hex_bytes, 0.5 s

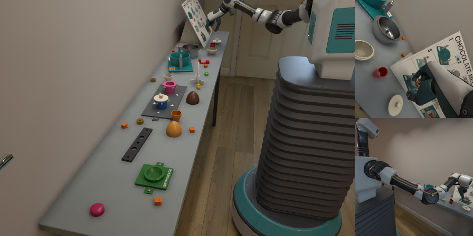R 219 494 1791, -2 95 32, -100 0 -4, 17, tips 15 24 124, 15 69 125, 7 43 74, -10 40 66, -22 40 59. Base. Camera 1403, 0 55 84, 100 0 0

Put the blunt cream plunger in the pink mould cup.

6E86249F285281390BD1A800800800800800800800800800800800800800800800800800800
